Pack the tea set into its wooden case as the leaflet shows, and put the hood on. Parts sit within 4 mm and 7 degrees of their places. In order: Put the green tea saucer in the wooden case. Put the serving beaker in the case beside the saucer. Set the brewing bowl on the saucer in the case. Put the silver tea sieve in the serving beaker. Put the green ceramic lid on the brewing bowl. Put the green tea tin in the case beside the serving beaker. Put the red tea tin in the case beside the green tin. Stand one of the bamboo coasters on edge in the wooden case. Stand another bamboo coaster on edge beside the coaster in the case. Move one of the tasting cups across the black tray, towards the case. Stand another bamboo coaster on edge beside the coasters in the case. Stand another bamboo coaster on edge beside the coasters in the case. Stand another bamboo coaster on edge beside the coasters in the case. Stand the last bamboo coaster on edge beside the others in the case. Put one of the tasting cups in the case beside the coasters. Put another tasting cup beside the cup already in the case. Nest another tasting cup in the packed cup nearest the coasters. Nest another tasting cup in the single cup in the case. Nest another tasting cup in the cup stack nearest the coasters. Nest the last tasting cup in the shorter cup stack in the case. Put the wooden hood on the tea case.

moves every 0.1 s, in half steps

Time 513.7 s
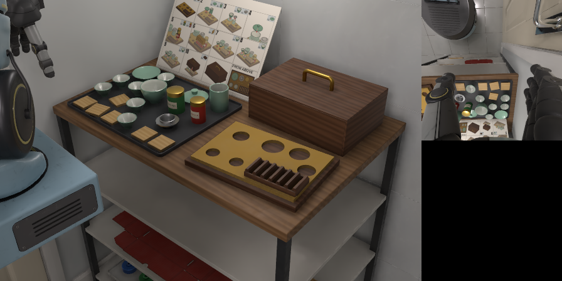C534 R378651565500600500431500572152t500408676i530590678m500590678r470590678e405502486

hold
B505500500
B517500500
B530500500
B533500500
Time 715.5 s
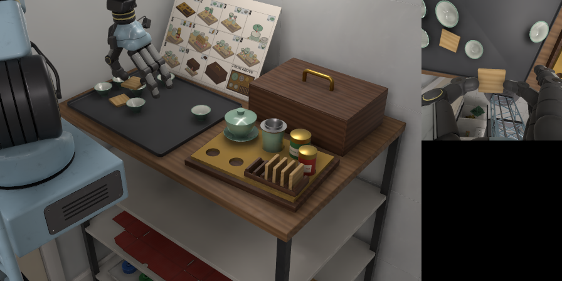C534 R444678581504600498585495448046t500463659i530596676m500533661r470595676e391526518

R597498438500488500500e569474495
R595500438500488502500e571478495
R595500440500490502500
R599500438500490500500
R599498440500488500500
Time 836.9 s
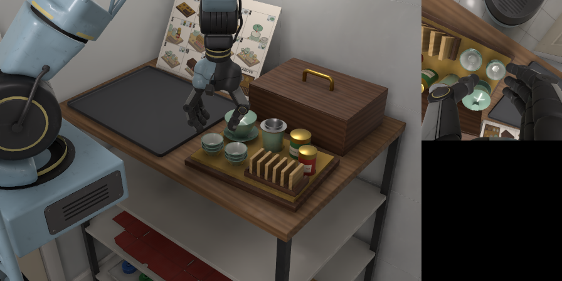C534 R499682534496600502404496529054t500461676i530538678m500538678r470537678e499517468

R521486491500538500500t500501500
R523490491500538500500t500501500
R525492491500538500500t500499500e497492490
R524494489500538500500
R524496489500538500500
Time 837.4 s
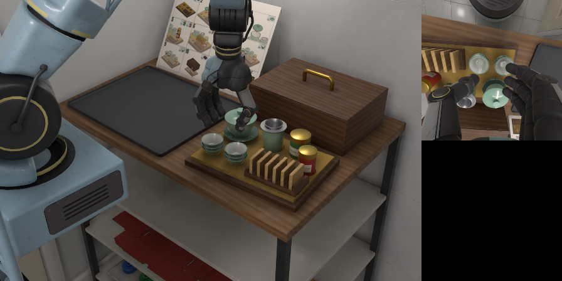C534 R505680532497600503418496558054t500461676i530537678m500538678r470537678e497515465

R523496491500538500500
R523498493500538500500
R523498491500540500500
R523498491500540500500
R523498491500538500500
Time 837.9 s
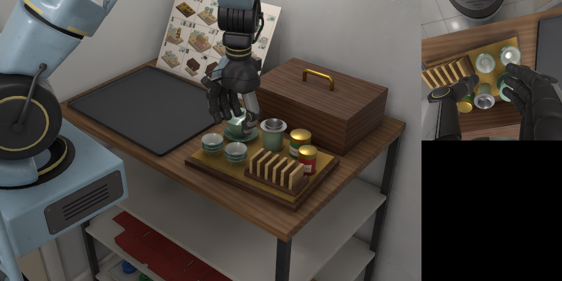C534 R512679529498600504447496585054t500460676i530537678m500538678r470537678e495513466

R521500491500538500500
R521500491500538500500
R521500491500538500500
R521500491500538500500
R521500491500538500500
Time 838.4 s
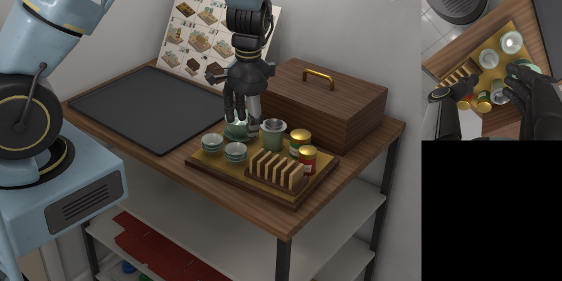C534 R518679527499600504479495598054t500460676i530537678m500538678r470537678e493512467

R521498493500538500500
R521498491500538500500
R521500491500538500500
R523500491500538500500
R521500493500538498500
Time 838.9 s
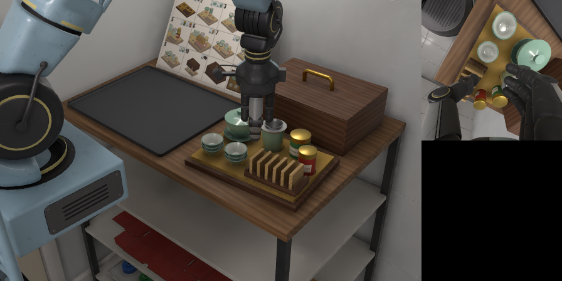C534 R524679525500600505514495599054t500460676i530537678m500538678r470537678e491512468

R521500493500540498500
R521500491500540500500
R521498491500538500500
R521500491500538500500
R521498493500538500500
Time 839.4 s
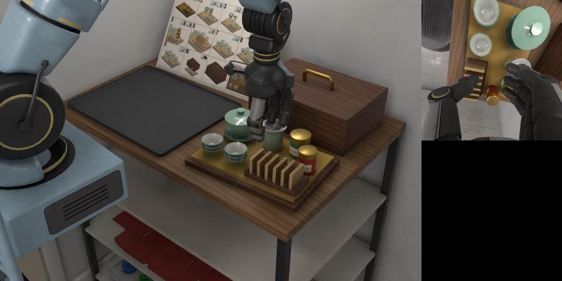C534 R529679523502600504548495588054t500460676i530537678m500538678r470537678e489512471

R523500493500538500500
R523500491500538500500
R521500491500538500500
R521498491500538500500
R523500491500538500500
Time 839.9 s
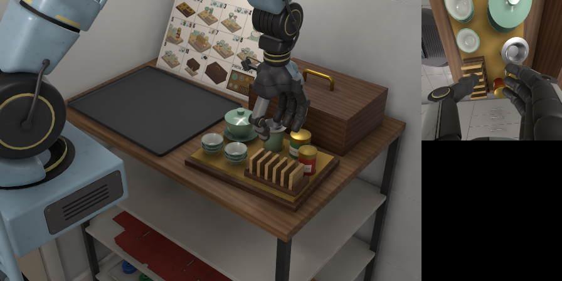C534 R535679521503600504575496566054t500460676i530537678m500538678r470537678e488512474

R523500491500538500500
R524500489500538500500
R521500491500538500500
R523500491500538500500
R525500491498540498500
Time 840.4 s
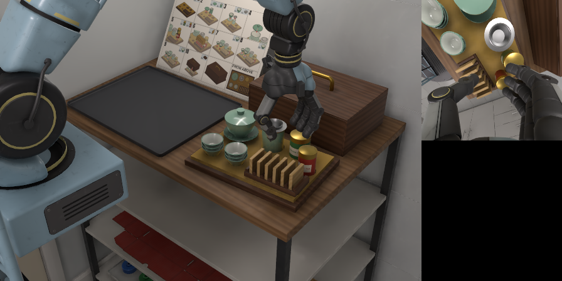C534 R541679518503600502593496535054t500460676i530537678m500538678r470537678e488513477

R525500491498538498500
R523500491500538500500
R526500489500538500500
R528502490500538500500
R527504492500538500500
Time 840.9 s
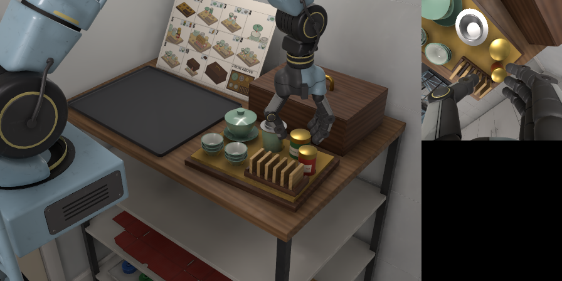C534 R548679516504600501600496504054t500460676i530537678m500538678r470537678e487515481

R528506490500538500500
R528506490500536500500
R524508489500532500500
R515514494500524498500
R508516497500516498500
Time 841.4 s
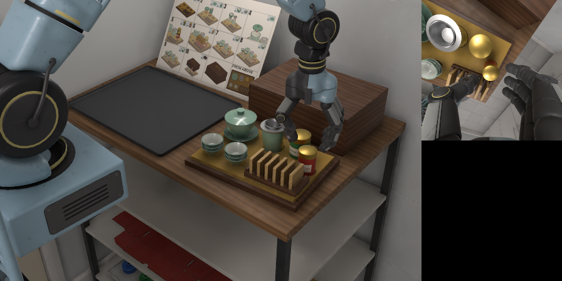C534 R554682514504600500596496473054t500460676i530537678m500538678r470537678e489519484

R502510500
hold
hold
R498512500498500500500
R498528500
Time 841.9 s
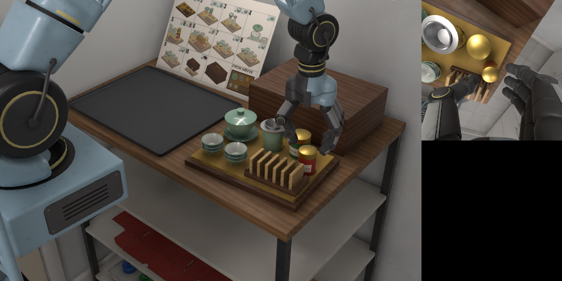C534 R554684514504600499596496471054t500460676i530537678m500538678r470537678e490520486

R498536500
R500536498
R500530500
R498524500
R500514500
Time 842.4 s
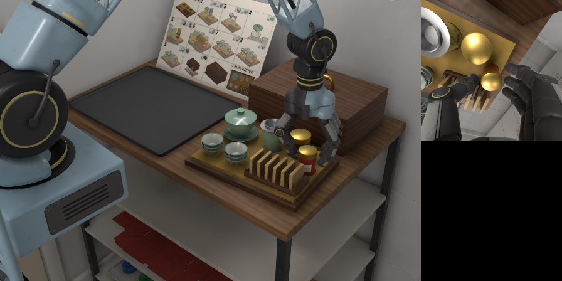C534 R554693514504600498596496471054t500460676i530537678m500538678r470537678e493526489

hold
R500500500
hold
Rt500502500i500499500m500499500r500498500
Rt500505500i500495500m500495500r500495500
Rt500508500i500492500m500492500
Rt500505500i500495500m500495500r500495500
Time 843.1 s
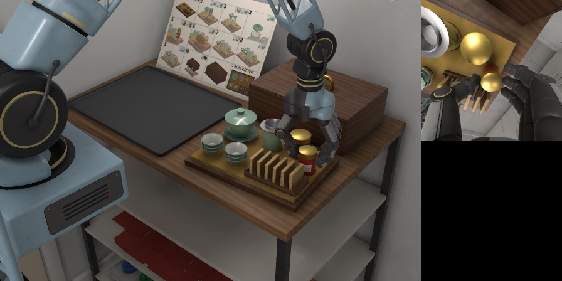C534 R554693514504600499596496471044t500465676i530532678m500532678r470533678e494526489

Rt500505500i500495500m500496500r500495500
Rt500499500i500496500m500501500r500495500
Rt500503499i500499500m500499500r500500499
Rt500507498i500499499m500496499r500499499
Rt500512497i500497499m500494499r500498499
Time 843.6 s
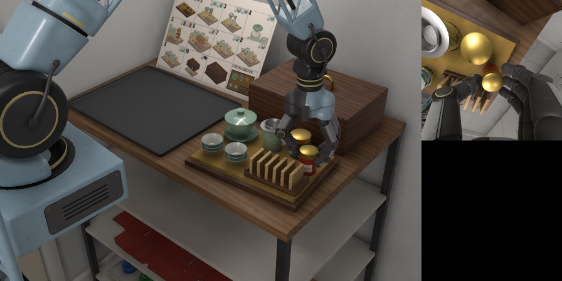C534 R554693514504600499596496471041t500468675i530528677m500532678r470529677e494526489

Rm500493498r500497499
Ri500496500m500491499r500496500
R500496500t500508498m500489498
R500494500500502500500t500508498i500497500m500488498r500497500
R500494500500512500500m500487497
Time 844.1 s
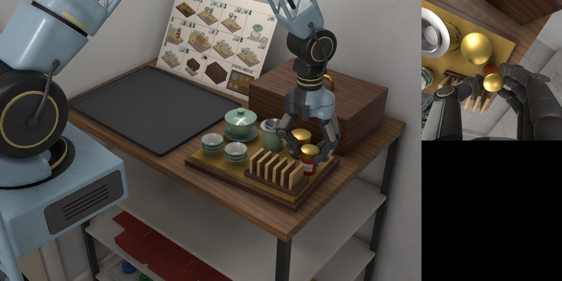C534 R554692514504600499595496470039t500471675i530523677m500534679r470524677e493526489

R500496500500522500500
R500498500500518500500t500507499m500489498
Rt500506499m500490498
Ri500501500r500501500
Rt500505499m500491498
Rt500504499i500502500
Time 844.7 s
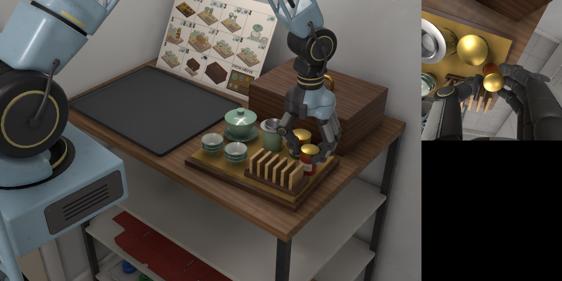C534 R554692514504600498592496461040t500471675i530523677m500534679r470524677e492526490

R498500502499500496500r500501500
R496502503497500494500t500504499m500490498
R493504505497500494500
R498504502497500496500
R500504500
